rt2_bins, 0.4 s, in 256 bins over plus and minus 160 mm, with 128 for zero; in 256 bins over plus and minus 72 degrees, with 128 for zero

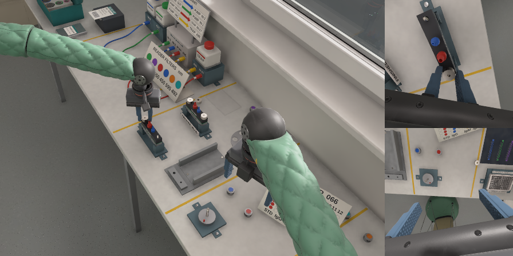R 656 -260 295, 0 0 -100, 0 -100 0, 110. L 780 240 86, 0 0 -100, -63 77 0, 26. Camera 154 -476 1072, 53 42 -74, 66 -75 4

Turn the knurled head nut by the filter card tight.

0 128 128 128 128 128 128 0 127 128 128 128 128 211 255
